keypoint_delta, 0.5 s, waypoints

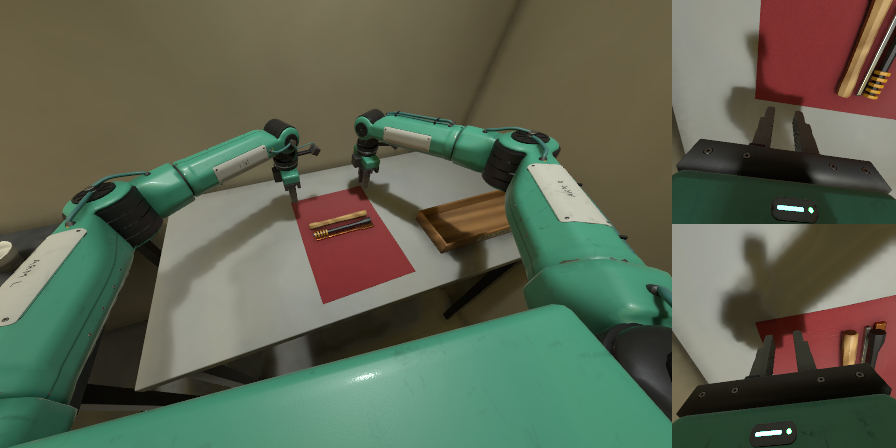R 98 523 634, -1 100 -1, 31 -1 -95, 25. L -140 508 544, 0 100 0, 31 0 -95, 25. Base. Head -13 50. Camera 583, 0 77 64, 100 0 0

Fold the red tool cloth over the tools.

R501501500501499500501499500 L493512503498501502499500502 B500500500
